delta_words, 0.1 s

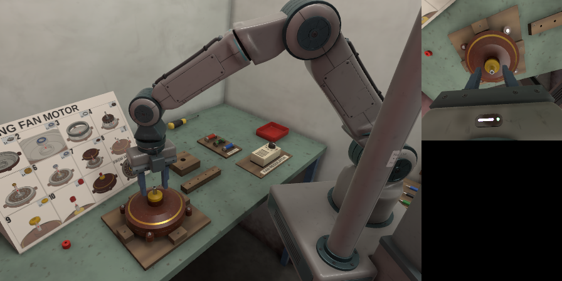R -124 465 543, 0 100 -1, 86 1 52, 47. Camera 590, 3 51 86, 100 -5 0

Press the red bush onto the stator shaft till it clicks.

R left 22 up 27 near 10 tipaway 1 ccw 3 tipleft 1
